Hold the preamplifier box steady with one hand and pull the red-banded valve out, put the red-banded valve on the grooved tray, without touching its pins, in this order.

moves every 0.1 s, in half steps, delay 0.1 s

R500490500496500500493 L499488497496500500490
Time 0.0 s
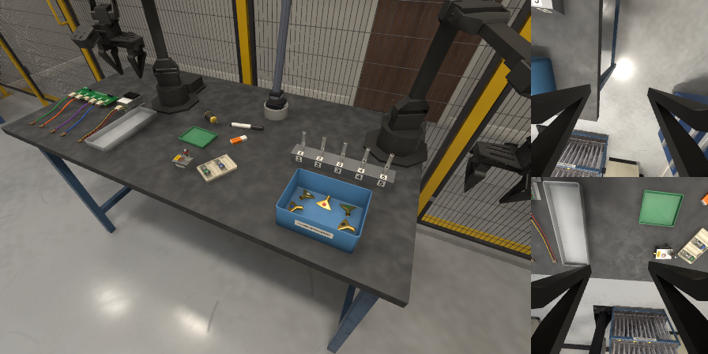C545 R398578439500600501592500462064 L613604337500600503592501462066

R503488499495496497500 L485486503494506504500
R505486498490490493500 L459482515492514507500
R510486494486478488500 L419482530489528512500
R513490489481470484500 L383480544486540518500
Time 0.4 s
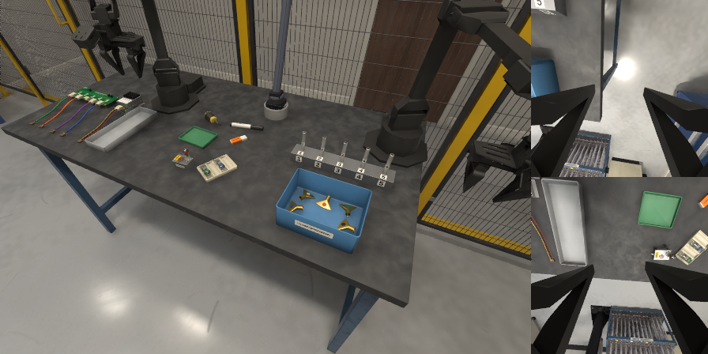C545 R399578438504600499595496469059 L606604340496600502589504454056

R515500483482464482500 L359486551486548522500
R516514477484464478500 L349492557487552525500
R517520475486464479500 L346494558489552526500
R518522473484464478500 L346492558491552527500
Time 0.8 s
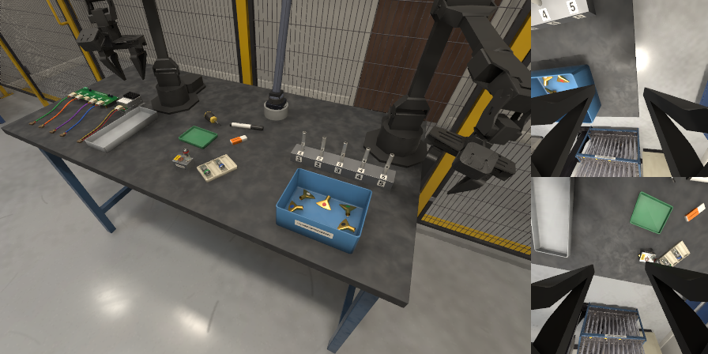C545 R402581434516599494598484492059 L582605349484599500571512430056

R518526473484462478500 L346494558493552528500
R518526473482462477500 L349504557495552527500
R518528473481464479500 L347504557495550527500
R518530473480464478500 L342500554495550527500
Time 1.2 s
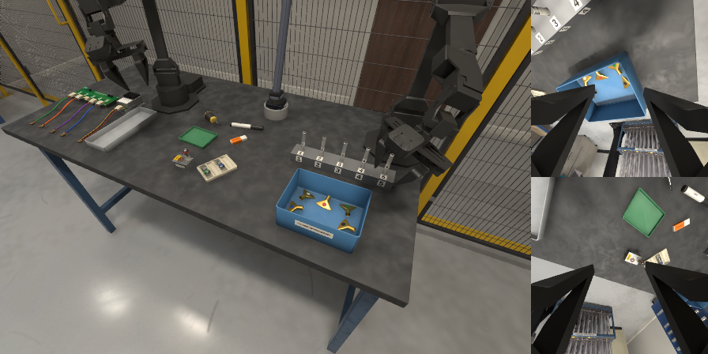C545 R405586430529595490595473516059 L558606358471596505545518412056

R520532474480464478500 L339498555497548528500
R521536472477464479500 L338494554497546528500
R521538472477466479500 L340494553496544529500
R524542472475468478500 L346500554496542529500
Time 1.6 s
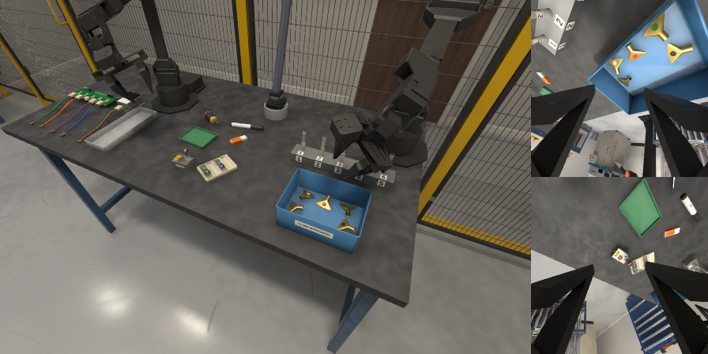C545 R407591427540591488587467538059 L536608366462592513521522405056

R524546472474468480500 L347502552495538531500
R526548471472470481500 L346502554497536532500
R526552471472470481500 L343500557497532532500
R526554471469472482500 L344496559499530533500
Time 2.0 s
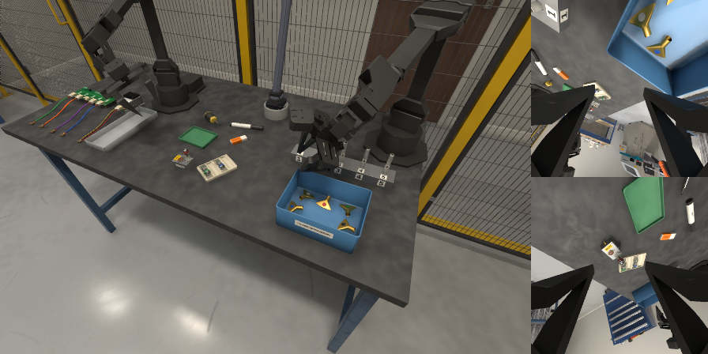C545 R412600423552584484573466559059 L513610375453585521496522403056

R524556470468472484500 L343496561498528535500
R524556470467476485500 L344498564497526537500
R524556470465476489500 L342500563497524537500
R524556472464478491500 L343500561496520538500
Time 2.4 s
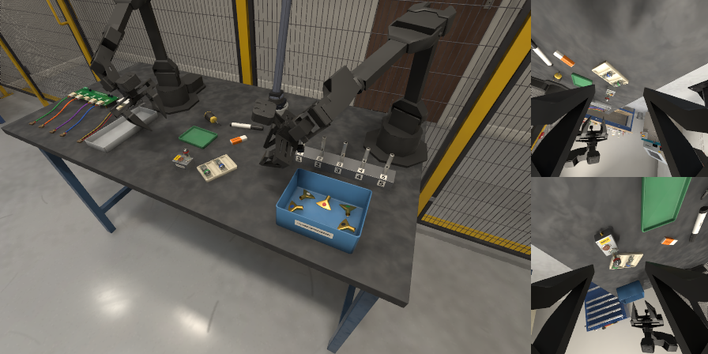C545 R416611418562575479557475578059 L486613387442575530474518405056

R525556473462478494500 L342500558498516539500
R527554473462480499500 L341500556497514541500
R527554473463482501500 L341500556496510543500
R528556476465482502500 L342502558497508546500
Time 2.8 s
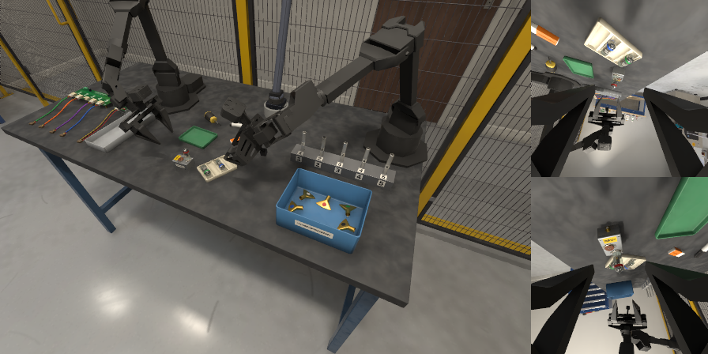C545 R420621414566570472545493589059 L462617396430563534463509407056

R526550475474486502500 L354504558496504543500
R524540474486490502500 L374506552497504537500
R524528476496494500500 L403504540498502526500
R518516478 L430500527500502518500
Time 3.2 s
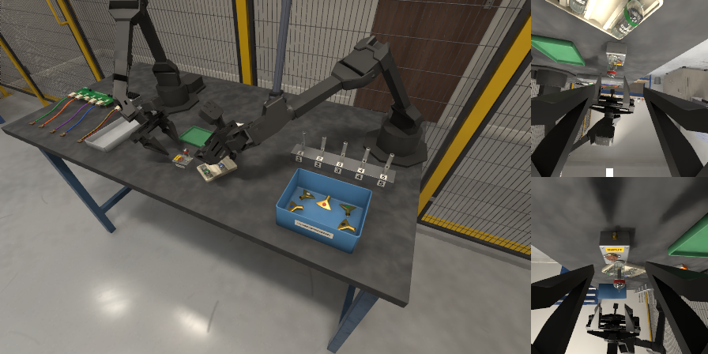C545 R423629412567569472539500592059 L443622404422552536459501409056

R512504481498498499500 L455492513
R507498486 L473484504499500511500
hold
hold
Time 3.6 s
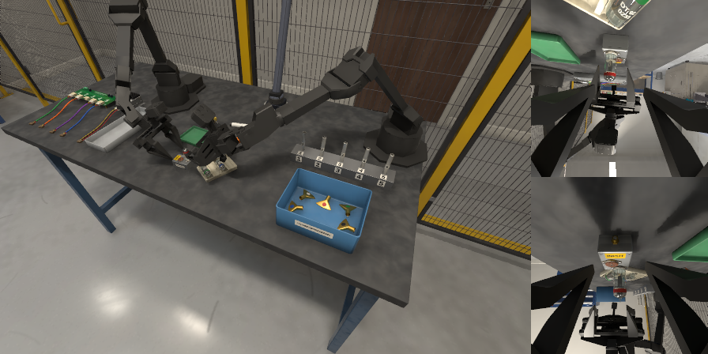C545 R424631411567569473538499592059 L440623406421550536459500409056

hold
R504490488496502498500 L490476502500500504492
R511498488497504496500 L489486508499500502500
R519508485498508495500 L485496517496500498492
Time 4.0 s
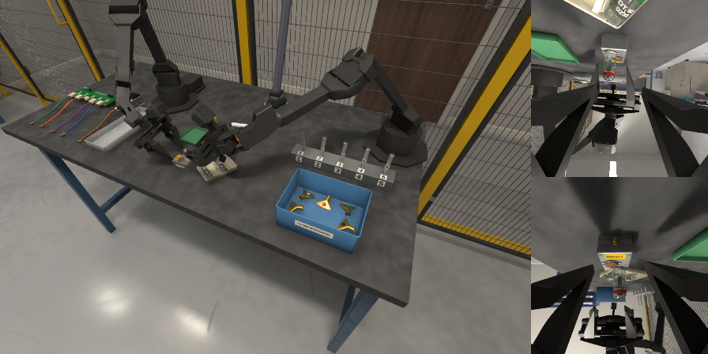C545 R425631411567569473539499592059 L440624405421550536459501409048

R529514479496510494500 L476506528495502497492
R534516473496510494500 L468508535492504498492
R535518475 L467508535
R532518478497506496500 L468504528493502501500
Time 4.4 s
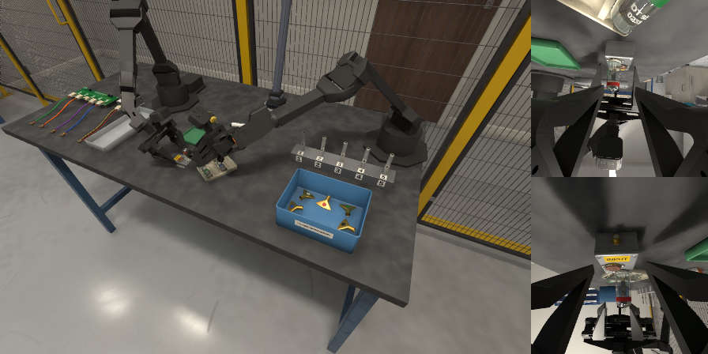C545 R429635409568567470543497590059 L437629410424554536458501409035

R522510480 L471496517494500504500
R515504480 L476490508
hold
hold
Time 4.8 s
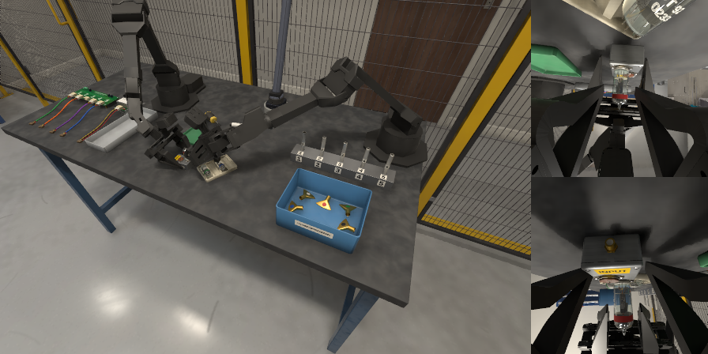C545 R432638407568566469544497590059 L434632413424555535458499409035

hold
R504488488496500498492
hold
R504488488496500498492
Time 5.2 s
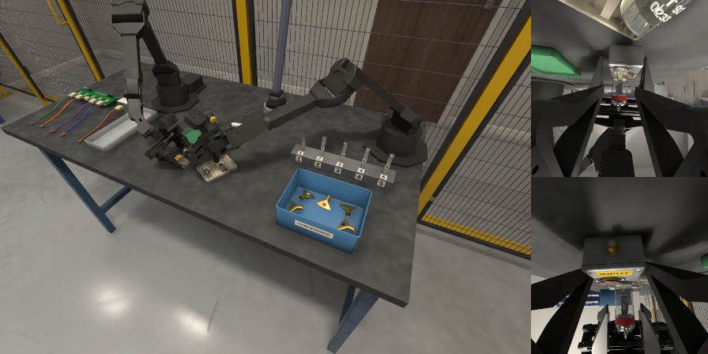C545 R432638407568566469544497590051 L434632413424555535458499409035

R503486490496500498492
R503486490496500500492
R503486490496500500492
hold
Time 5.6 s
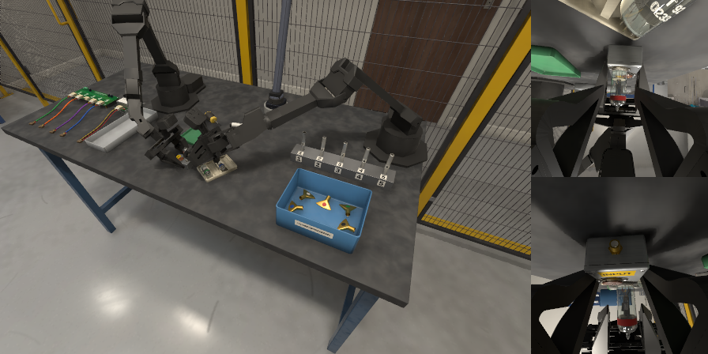C545 R432638407568566469544497590040 L434632413424555535458499409035

hold
R502488492496500500492
R501494498497500501500
R500502504501498503500
R500510509503498504500
R498516513
R497518514504498505500
R497520514
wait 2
L487478503
L485480503
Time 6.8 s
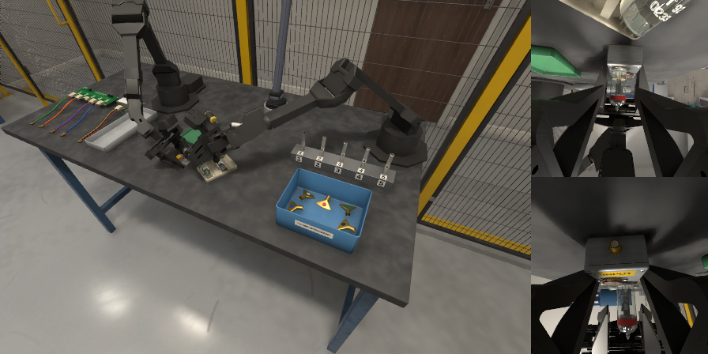C545 R432638407568566469544497590040 L434632413424555535458499409035

L484482505
L483480507
hold
hold
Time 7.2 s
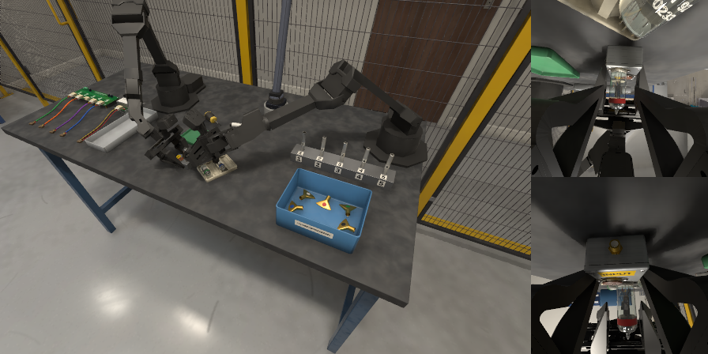C545 R432638407568566469544497590040 L433633413424555535458499409035

hold
L493474501500500504492
hold
L493476501500500504492
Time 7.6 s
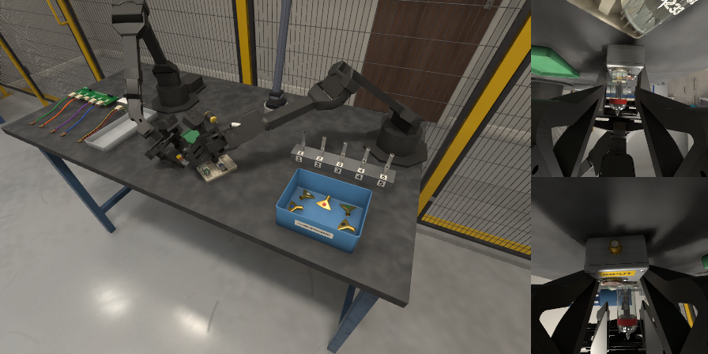C545 R432638407568566469544497590040 L432633413424555535458499409028

L492476503500500504492
L492476503500500504492
L492476498500500504493
hold
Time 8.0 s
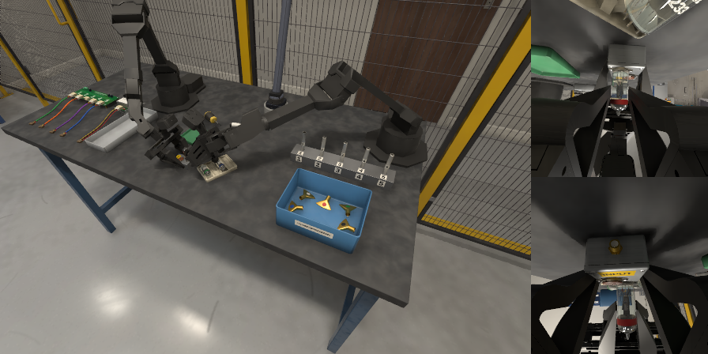C545 R432638407568566469544497590040 L432633414424555535458499409018

hold
L492468498499500506492
L486432497498498513500
L479394494499496520500
L474372493499496524500
L472358493500496527500
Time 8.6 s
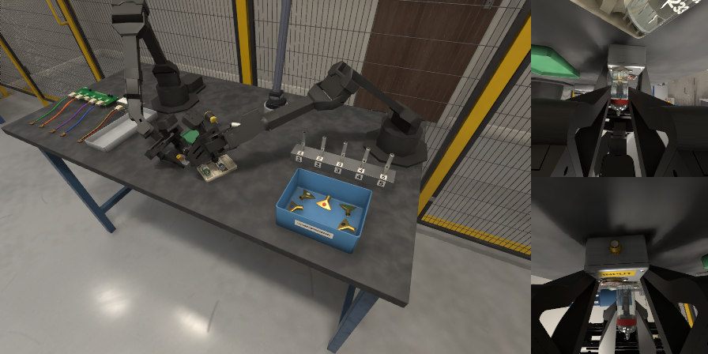C545 R432638407568566469545497589040 L432633414424556535458499409017

L471344494499496529500
L470332493500496531500
L469322495499496533500
R500518513 L469312495500496536500
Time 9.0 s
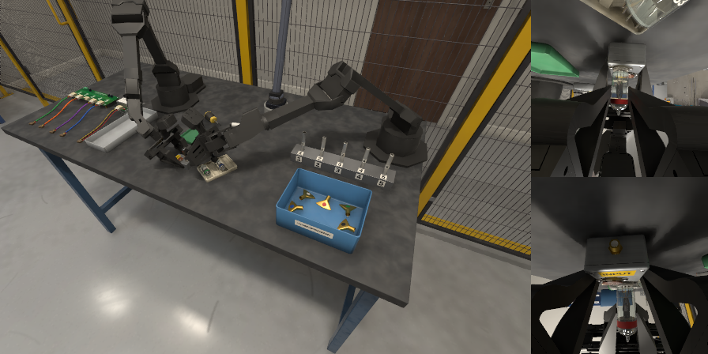C545 R431638407568566468545497589040 L431631413424555534458499409017

R503512511501496503500 L471316494
R507506508
R508504506 L488356496
L490374497496498521500
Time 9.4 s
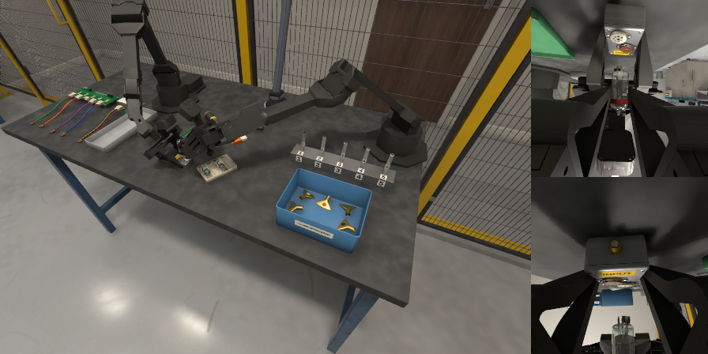C545 R431638407567567468545497589040 L429620413419548534460497409017

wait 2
R509494500498498499500
R510488494496498498500
R511486492
R511486492496498498519
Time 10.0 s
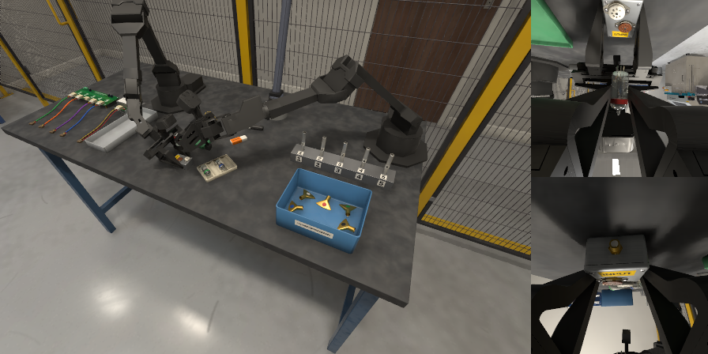C545 R431638407568567468545497589041 L429617413419547533460496408017

hold
hold
hold
R502484492 L496428500501498512500
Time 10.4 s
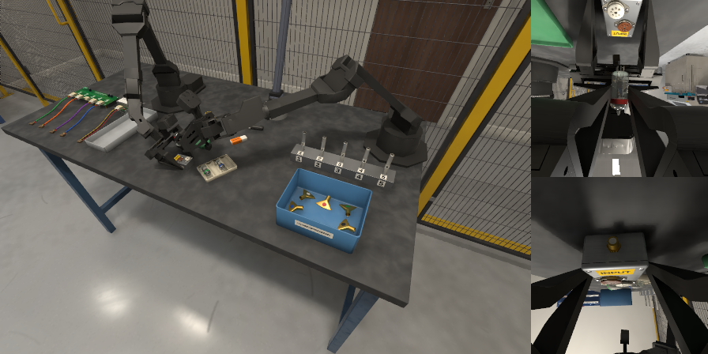C545 R432638407568566469545497589059 L429617413418547533460496408017

R495468497492502498500 L501432498513494502500
R487446504489504499500 L509438500527486491500
R469420516490506502500 L521438499546476476500
R453398521492508503500 L531434496560466466500
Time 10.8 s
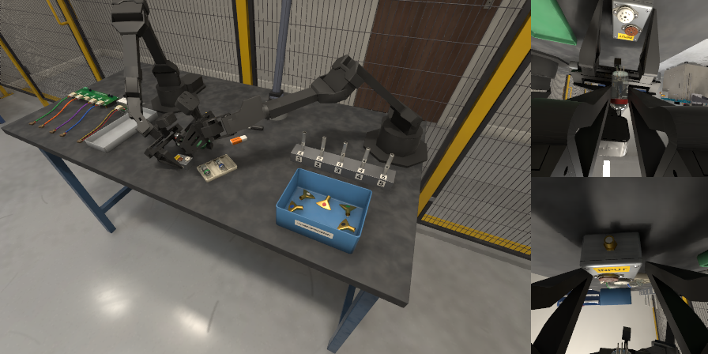C545 R430633409567566466546498589059 L431618414421551535470518406017

R440384534497510510500 L541436494569458457500
R433376542501510516500 L549440492569456452500
R441378541501508521500 L554444492566452451500
R454394533500504522500 L556448493564452450500
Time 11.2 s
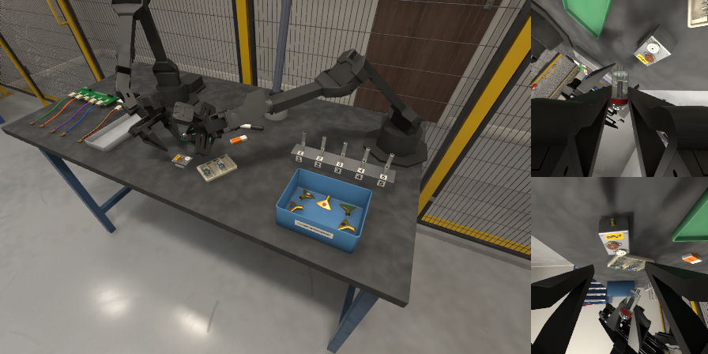C545 R421618414561571464552498585059 L438617413428559538503557418017

R472424519 L555452494560448448500
L552456495559446447500
L555460494555444445500
L555462494552442446500
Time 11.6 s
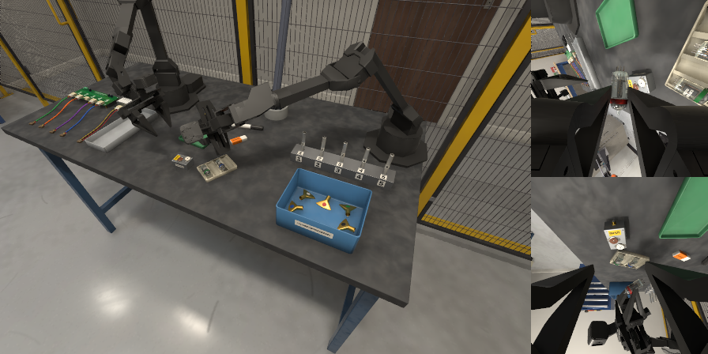C545 R418612417556576466552500586059 L446619413439569540549572451017

L553464493549440444500
R497472492493502501500 L550468494547438443500
L547472495543436443500
L545480496541434442500
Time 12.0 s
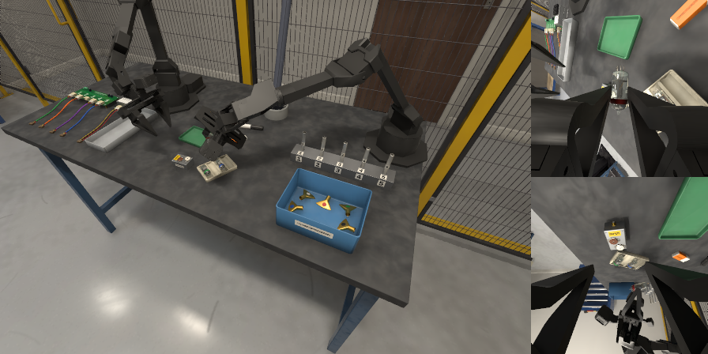C545 R417612418555576466552500585059 L455622412452577541584554497017

L540496496537432440500
L534514495533432440500
L525522495526438446500
L518530496518450455500
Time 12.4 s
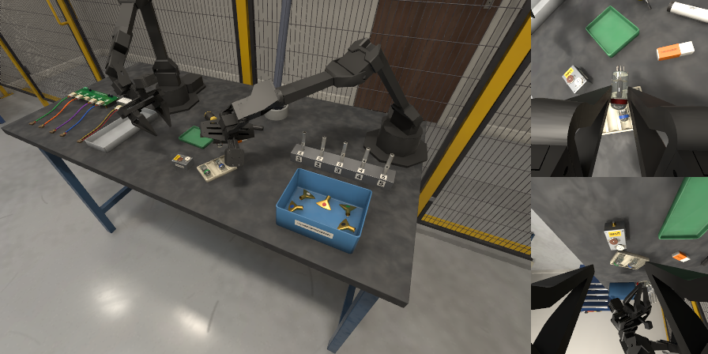C545 R417612418555576466552500585059 L462626412465584542589516542017

L513526497511470470500
L505518498506486485500
L500506500
L496496500
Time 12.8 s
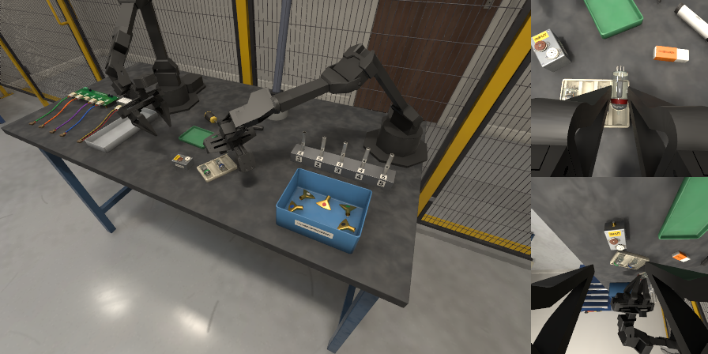C545 R417612418555576466552500585059 L464633412473586542584500554017

hold
L495486497
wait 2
L499494493498498499500
L504502488493496496500
L505512487490494493500
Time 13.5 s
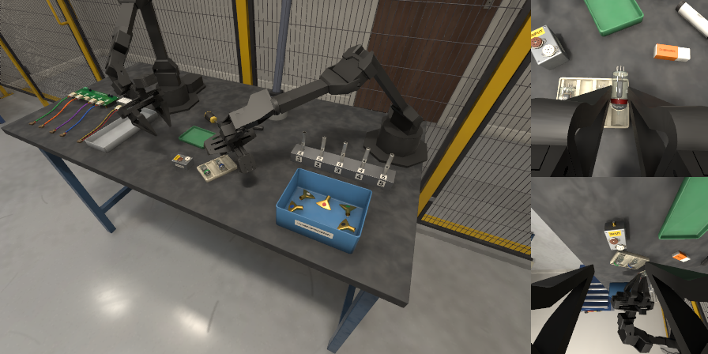C545 R417612418555576466552500585059 L465633412474587542584500554017

L502518487489494495500
L498524495
L496526498496498500500
L497522501
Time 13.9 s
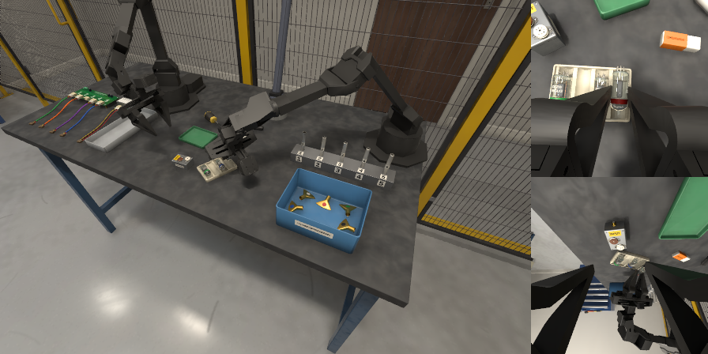C545 R417612418555576466552500585059 L465638410476590537582499557017

L497518501
L497510501498502504500
L495504502
hold
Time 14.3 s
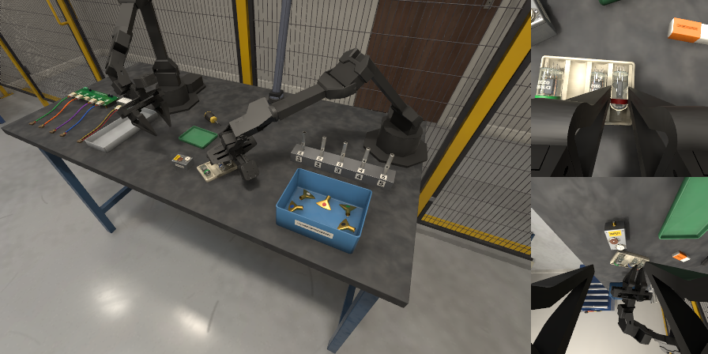C545 R417612417555576466552500585059 L466642409476590536582499557017

hold
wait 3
L496496503499500502510
L496496503499500502504
hold
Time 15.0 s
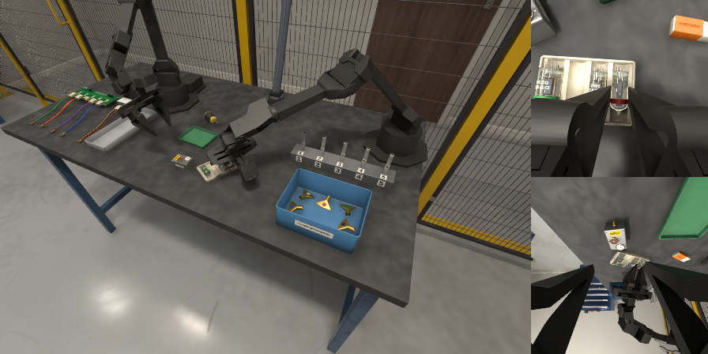C545 R417612417555576466552500585059 L465642409476590536582499557022

L496496503
L495478502500500504500
L487446498497500510500
L486422497498500513500
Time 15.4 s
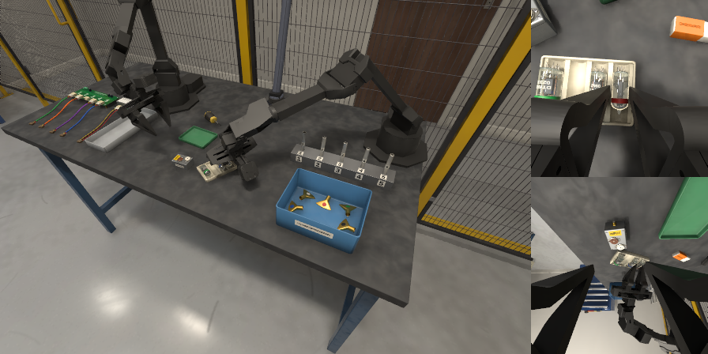C545 R417612417555576466552500585059 L465642409476590536582500557022

L486402497
L486378497
L488362496
L491360495496500512519
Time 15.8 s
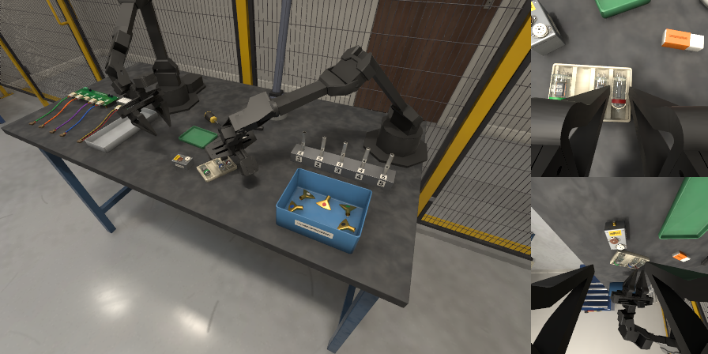C545 R417612417555576466552500585059 L465633410475590537582500557021

R499476493 L493368496
L493388496
hold
hold
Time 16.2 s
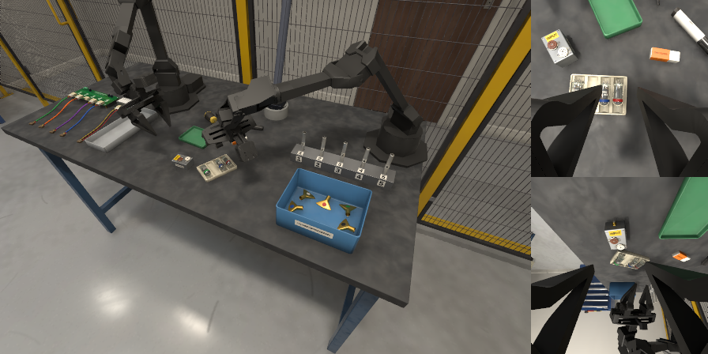C545 R417611417555576466552500585059 L465623410475590536583500556040

L493442496
hold
hold
hold
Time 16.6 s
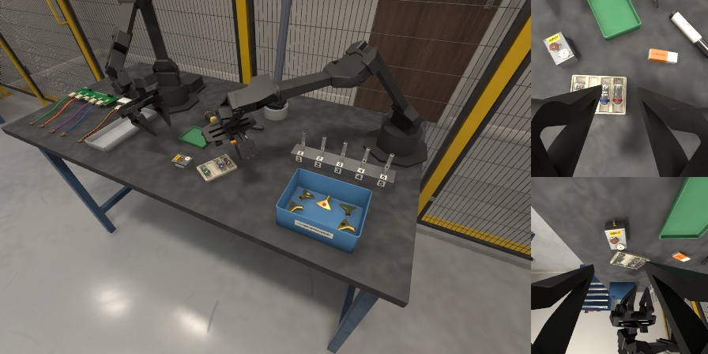C545 R417611417555576466552500585059 L465623410475590536583500556040

hold
hold
hold
hold
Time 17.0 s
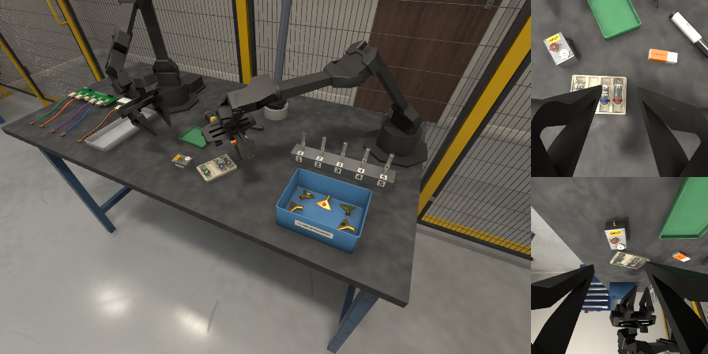C545 R417611417555576466552500585059 L465623410475590536583500556040

done
